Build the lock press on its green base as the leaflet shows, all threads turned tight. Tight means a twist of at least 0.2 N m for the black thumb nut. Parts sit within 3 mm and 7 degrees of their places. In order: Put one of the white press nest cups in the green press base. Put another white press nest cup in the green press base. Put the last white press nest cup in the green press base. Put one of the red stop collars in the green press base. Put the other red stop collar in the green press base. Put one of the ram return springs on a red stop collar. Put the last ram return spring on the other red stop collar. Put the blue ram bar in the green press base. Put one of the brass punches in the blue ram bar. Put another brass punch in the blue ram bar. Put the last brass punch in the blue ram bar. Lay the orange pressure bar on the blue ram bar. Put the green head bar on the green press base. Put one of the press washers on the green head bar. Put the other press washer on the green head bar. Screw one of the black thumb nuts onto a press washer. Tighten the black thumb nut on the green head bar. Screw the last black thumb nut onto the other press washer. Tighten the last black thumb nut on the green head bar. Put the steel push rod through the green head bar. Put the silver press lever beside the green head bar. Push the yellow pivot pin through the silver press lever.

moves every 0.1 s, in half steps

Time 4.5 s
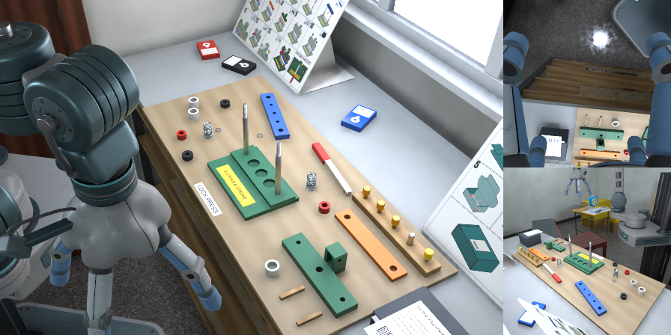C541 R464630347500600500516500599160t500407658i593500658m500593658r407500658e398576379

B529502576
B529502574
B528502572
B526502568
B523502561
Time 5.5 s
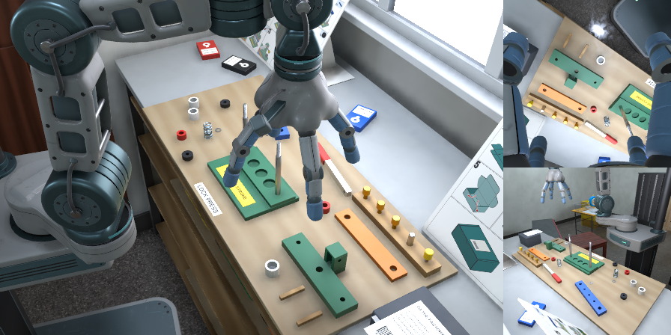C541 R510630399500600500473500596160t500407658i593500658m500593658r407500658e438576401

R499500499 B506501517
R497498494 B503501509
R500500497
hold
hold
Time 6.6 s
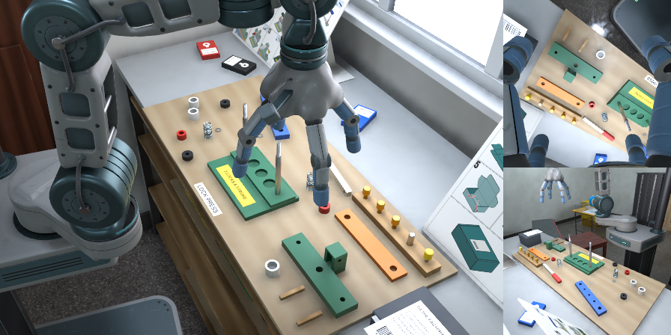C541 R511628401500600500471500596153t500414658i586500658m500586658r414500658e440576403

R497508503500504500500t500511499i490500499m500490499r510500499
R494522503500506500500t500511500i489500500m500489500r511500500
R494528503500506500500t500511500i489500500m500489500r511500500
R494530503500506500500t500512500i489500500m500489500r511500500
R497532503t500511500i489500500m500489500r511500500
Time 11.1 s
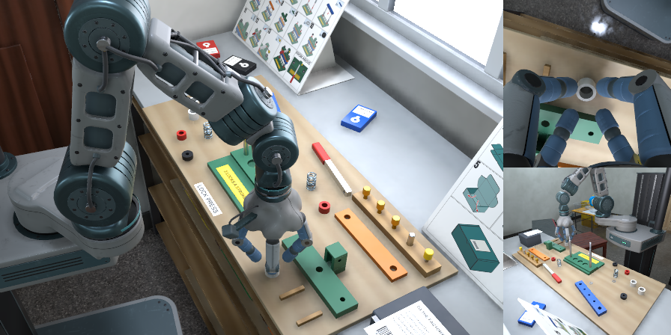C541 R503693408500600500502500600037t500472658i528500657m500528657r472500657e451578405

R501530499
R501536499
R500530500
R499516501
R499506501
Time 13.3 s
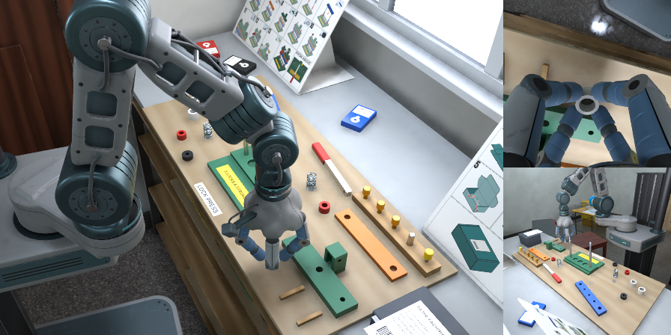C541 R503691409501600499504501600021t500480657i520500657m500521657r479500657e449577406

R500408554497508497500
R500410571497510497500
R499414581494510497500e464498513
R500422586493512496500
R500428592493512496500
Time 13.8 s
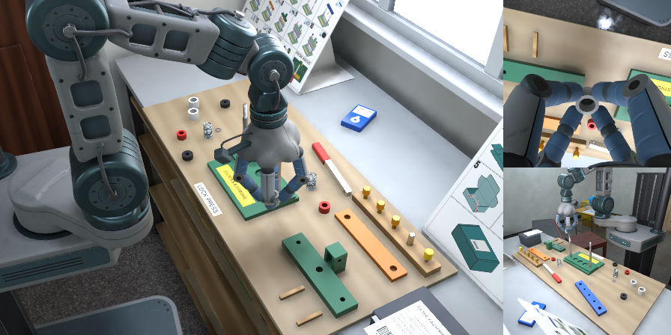C541 R503668426504600495513505599021t500480657i520500657m500521657r479500657e437576409

R500438600493512496500
R499450608493514496500
R498464612491516495500
R498476615491516495500
R499504605490514496500
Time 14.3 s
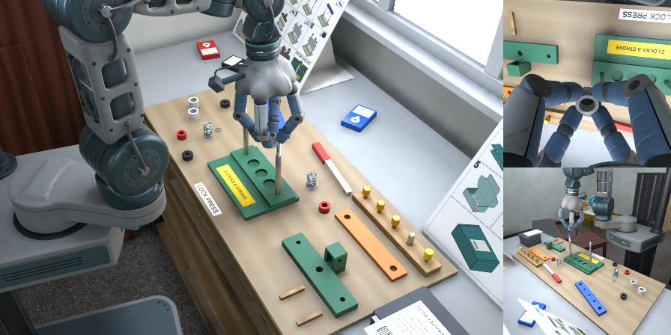C541 R503656454507599487526511596021t500480657i520500657m500521657r479500657e442576421

R500540584493510496500
R500570554494506497500
R498588526
R499596507
R499598499503500500500
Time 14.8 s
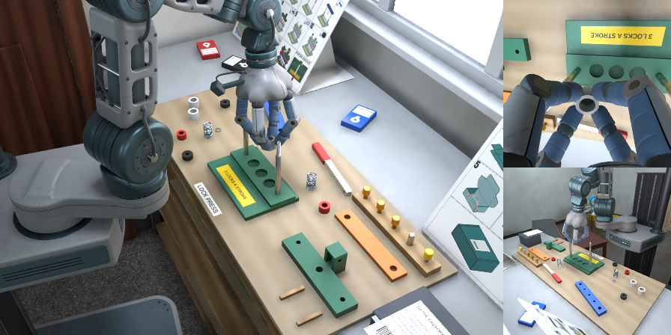C541 R503674466508598481531515594021t500480657i520500657m500521657r479500657e451577436

R500590497
R500580497
R500560500
R499540499
R499522499
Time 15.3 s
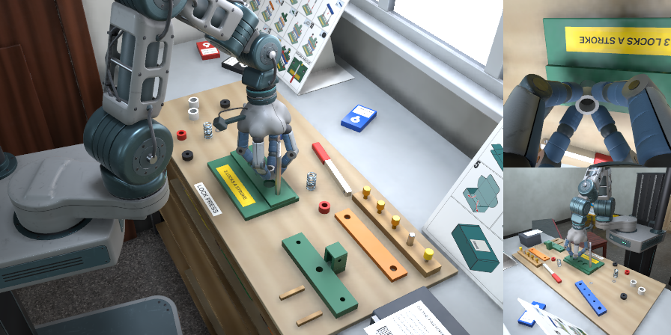C541 R503692466508598482531514594021t500480657i520500657m500521657r479500657e458580442

R499510499
R500502500
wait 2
R501502499
R501506499
R501508499
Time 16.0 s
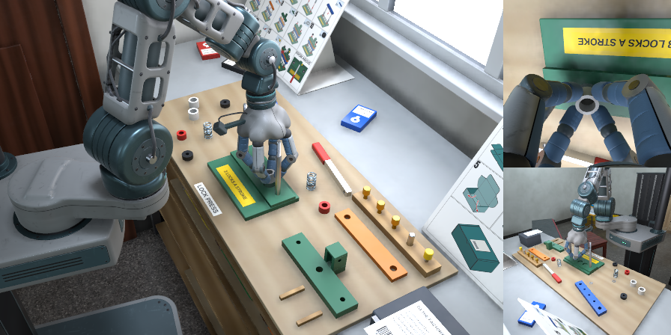C541 R503694466508598483531514594021t500480657i520500657m500521657r479500657e459580443

R500510500
R499510499
R499508499
R500506500
hold
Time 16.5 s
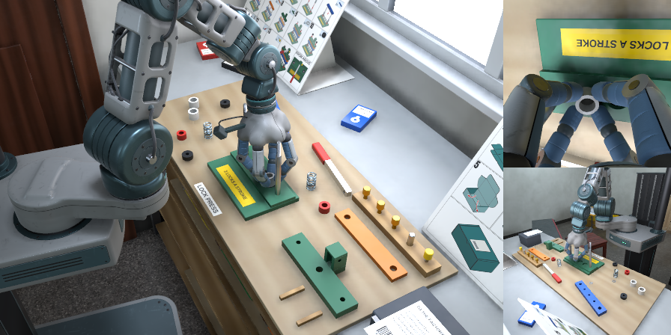C541 R503696466508598483531514594021t500480657i520500657m500521657r479500657e460581444

hold
hold
Rt500504498i493500497m500492497r507500497
Rt500501500i499500500m500501500r499500500
Rt500498500i502500500m500502500r498500500
R500500500t500496500i504500500m500504500r496500500
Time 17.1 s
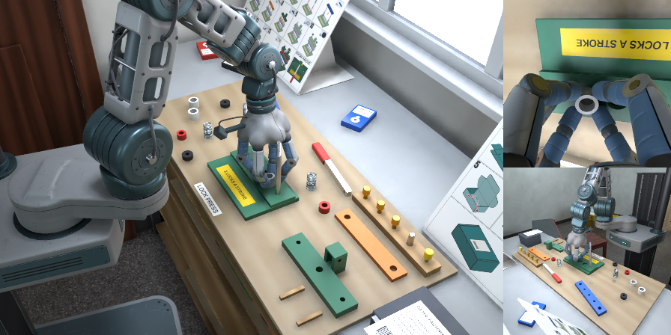C541 R503696466508598483531514594025t500478657i522500657m500522657r477500657e460581444

Rt500494500i507500500m500506500r495500500
Rt500494500i507500500m500507500r495500500
Rt500497500i506500500m500507500r497500500
Ri505500500
Rm500504501
Ri503500501
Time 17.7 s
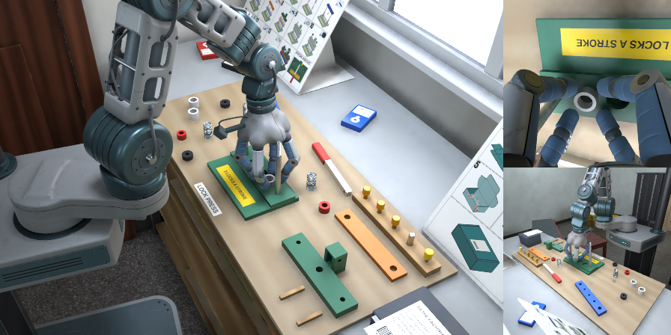C541 R503696466508598483531514594038t500472657i529500657m500529657r472500657e460581444

R500490500i502500501
R500474500i501500501
R500448500i499500500m500499500
R500420500i498500500m500498500
R496398507500502500500i498500500m500497500
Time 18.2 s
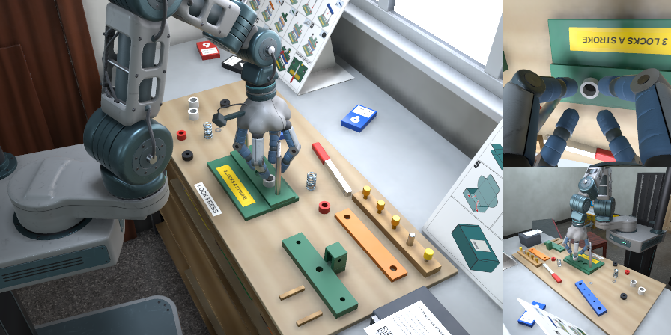C541 R503686466509598483531514594039t500472657i530500658m500530657r472500657e455578439

R487388520501504501500i498500500
R473392538501506501500
R460406558503510503500
R447428579504512504500
R439448591504514504500
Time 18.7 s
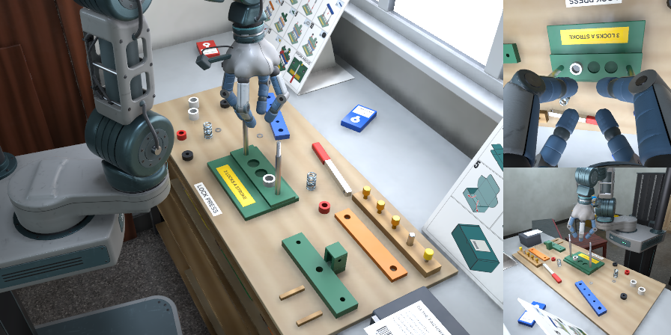C541 R495661477506599486537511592037t500472657i528500657m500528657r472500657e446576435

R434468596506516503500
R431484599507516504500
R431502599507516504500e502502540
R432520598509514502500
R436538593509514502500
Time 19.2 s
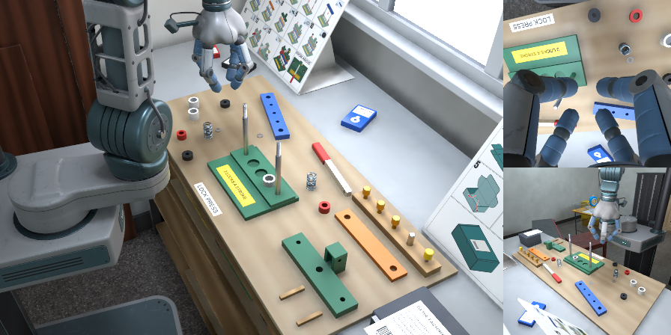C541 R477658503503600491549507587037t500472657i528500657m500528657r472500657e444576446

R437554589510514504500
R442568585509514502500
R443576580509512502500
R445578577509512502500
R449578573509512502500
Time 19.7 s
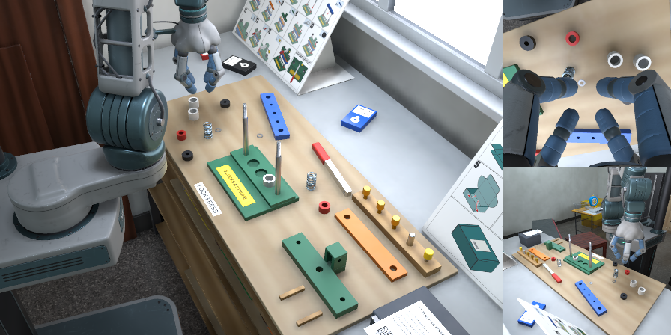C541 R462675525501600497559502581037t500472657i528500657m500528657r472500657e444579464

R459578557507510501500
R475576537504506501500
R489564515
R497546503
R500526500503500500500
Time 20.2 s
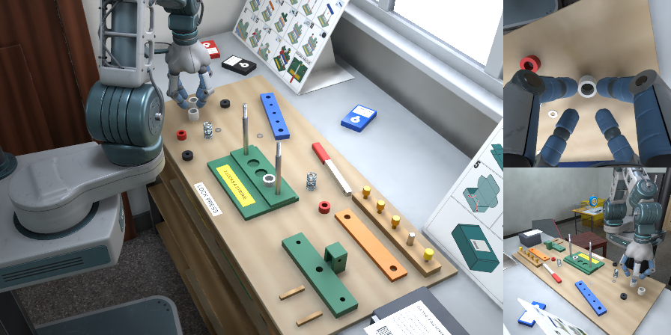C541 R456692533500600499563501578037t500472657i528500657m500528657r472500657e444583478

R500512500
hold
hold
hold
R501514499
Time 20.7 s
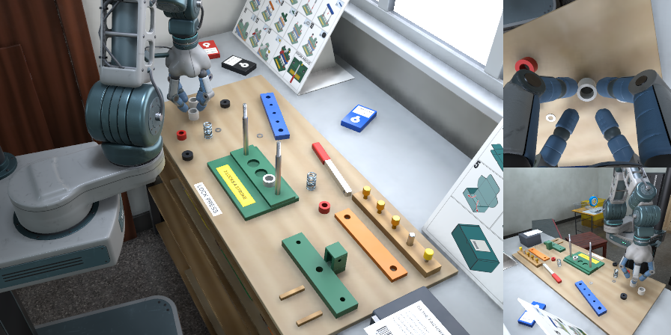C541 R456693534500600500563500578037t500472657i528500657m500528657r472500657e444583478

R501530499
R500536500
R500528500
R500516500
hold
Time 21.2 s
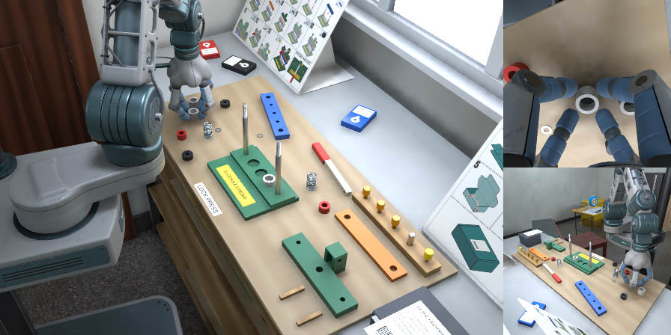C541 R456700533500600500563500578037t500472657i528500657m500528657r472500657e445586482

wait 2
Rt500505500i495500500m500495500r505500500
hold
Rt500505500i495500500m500495500r505500500
Rt500505500i495500500m500495500r505500500
Rt500505500i495500500m500495500r505500500
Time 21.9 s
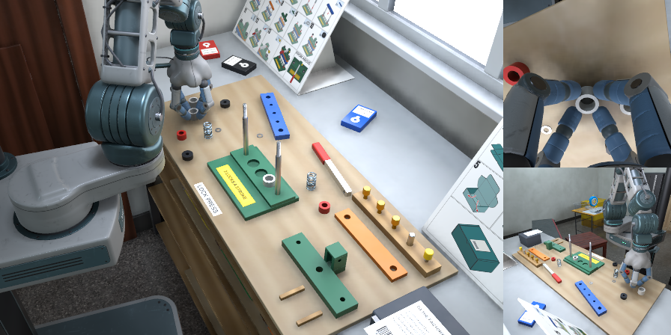C541 R456700534500600500563500578025t500478657i522500658m500522658r478500657e445586482

Rt500502500i495500500m500495500r505500500
Rt500502499i496500498m500495498r504500498
Rt500506497i490500495m500490495r510500495
Rt500510495i485500492m500485492r515500492
Rt500510495i485500492m500485492
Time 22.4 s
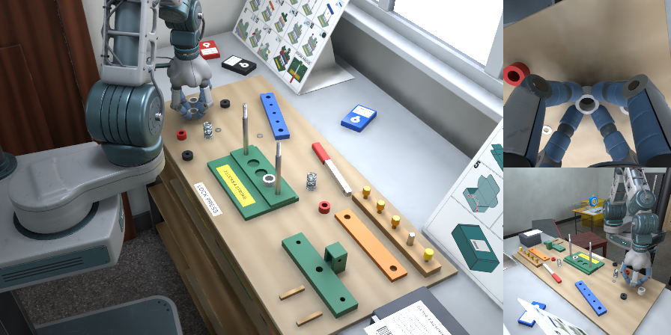C541 R456700534500600500563500578021t500480657i520500657m500520658r480500657e445586482

R500492500
R500476500
R503452494
R509426487500498500500
R520410472500494500500
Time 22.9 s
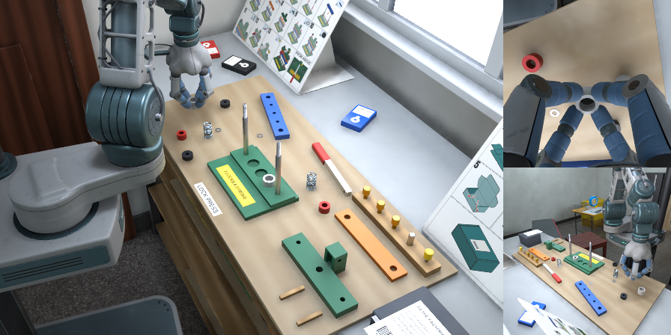C541 R457688532500600500562500578021t500480657i520500657m500520657r480500657e444582476

R531404458500492500500
R540408444499490501500
R545412436499490501500
R548416433497488500500
R551420430499488499500
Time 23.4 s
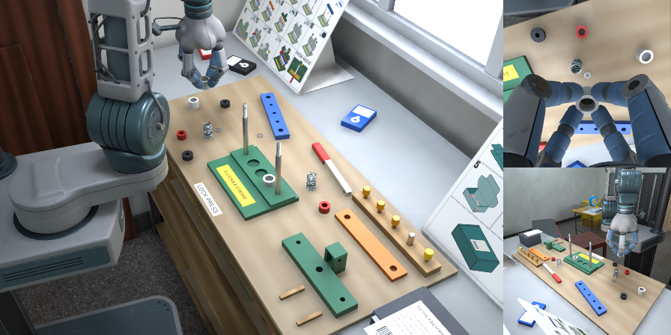C541 R468665517500600500554500584020t500480657i520500657m500520657r480500657e444577454

R555428425499488499500
R560440419499486501500
R564458412499484501500
R567478406497484500500
R567496406499484499500
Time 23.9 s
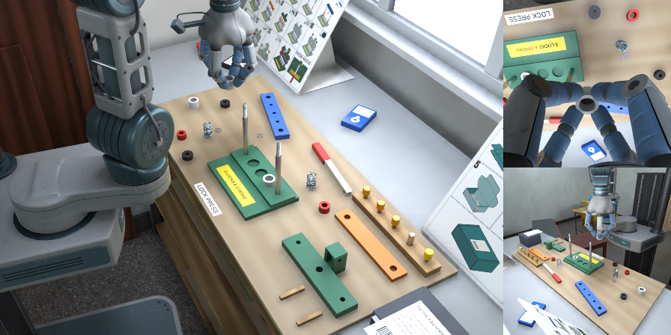C541 R483654494500600500543500590020t500480657i520500657m500520657r480500657e443576437

R565514408499484499500
R563536414500484500500
R555556423499486501500
R543572439499490499500
R528584461499494499500
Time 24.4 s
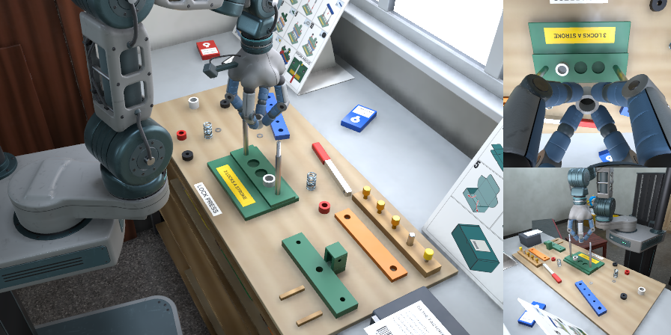C541 R497667475500600500531500595020t500480657i520500657m500520657r480500657e447576430

R516592479
R507596493
R500592497
R497580500
R499560501
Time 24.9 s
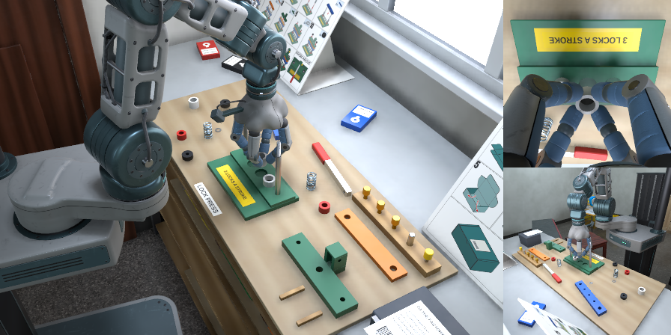C541 R499690473499600499531501595020t500480657i520500657m500520657r480500657e456578437

R499540501
R499522501
R500510500
R500502500
hold
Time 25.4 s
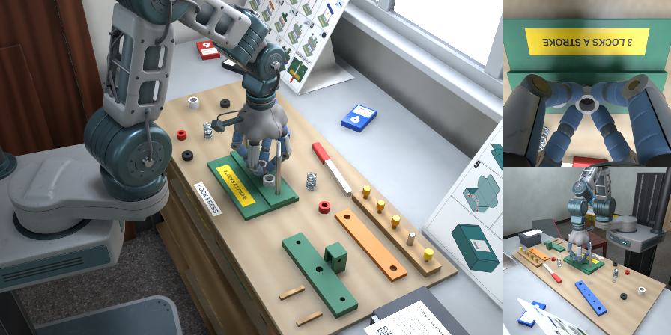C541 R499694473500600500531500595020t500480657i520500657m500520657r480500657e459579439

R500498500500498500500
hold
hold
R500500500
R500506500
R500510500t500508496i487500493r515500492
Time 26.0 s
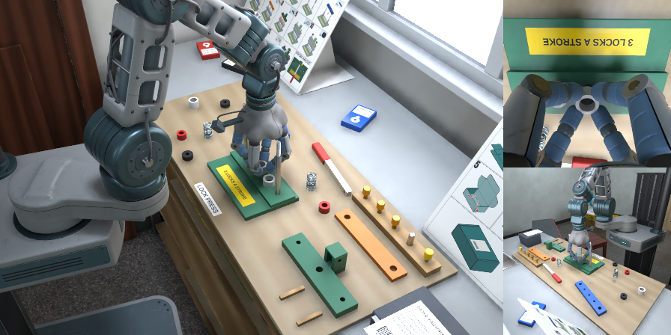C541 R499695473500600500530500595020t500480657i520500657m500520657r480500657e459579439

R500512500
R500510500
hold
hold
hold
Rt500504498i493500497m500492496r507500497
